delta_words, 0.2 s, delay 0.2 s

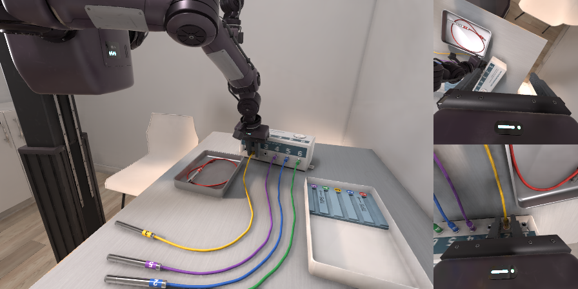R 139 324 746, 17 94 29, -86 0 51, 20. L 51 21 883, 0 100 0, 4 0 100, 110. Camera 366, 0 36 93, 100 -1 0

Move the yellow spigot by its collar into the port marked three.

R left 1 near 2 close 20 L right 0
